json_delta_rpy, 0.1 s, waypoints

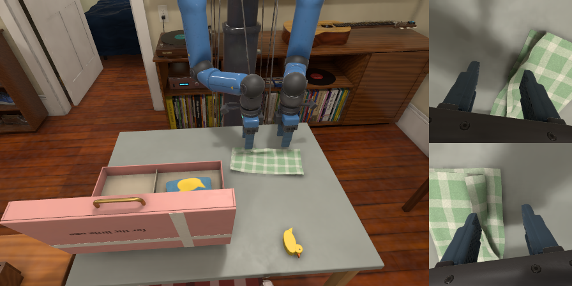R 392 -38 46, 3 -1 -100, -100 1 -3, 54. L 394 97 46, 3 0 -100, 100 -1 3, 54. Base. Camera 1067 -193 662, -74 3 -68, 6 100 -2

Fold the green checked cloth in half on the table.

{"right": {"position": {"x": 5.3, "y": -2.0, "z": 2.3}, "grip": 0.51}, "left": {"position": {"x": 5.7, "y": -3.7, "z": 2.2}, "rotation": {"roll": 0.2, "pitch": 0.3, "yaw": 0.0}, "grip": 0.52}, "base": {"forward": -0.1, "left": 0.5, "turn_left": 0.0}}
